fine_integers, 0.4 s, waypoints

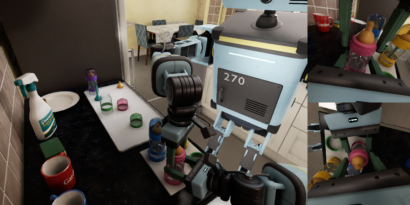R 564 -1 116, 0 0 -100, 98 20 0, 64. L 565 -5 66, 8 -96 -26, -100 -9 0, 56. Base. Camera 881 215 516, -61 -60 -52, -71 71 1
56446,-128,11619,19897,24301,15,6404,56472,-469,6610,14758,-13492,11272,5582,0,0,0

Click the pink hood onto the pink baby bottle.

56444,-130,12162,19811,24389,19,7075,56471,-468,6610,14688,-13385,11327,5037,20,36,-5
